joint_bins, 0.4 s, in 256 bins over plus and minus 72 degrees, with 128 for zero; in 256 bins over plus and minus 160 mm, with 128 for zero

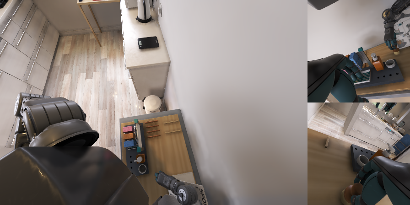R joints -23 47 -38 122 -125 65 97, 118 -138 75, 0 0 -100, -51 86 0, 27, tips 15 25 124, 24 66 126, 6 68 125, -10 40 67. L joints -41 56 -108 121 -102 -98 112, -149 163 243, 19 -9 -98, -97 11 -20, 52, tips 15 -13 125, 23 -81 126, 7 -80 125, -10 -40 66. Torso joints 707. Base. Camera 197 45 887, 25 30 -92, 77 -64 0

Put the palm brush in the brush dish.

128 128 128 128 128 128 128 26 129 133 127 127 125 127 128 126 128 128 128 126 128 128 128 128 128 128 128 139 128 128 128 128 128 128 128 128 128 128 128 128 128 128 128 128
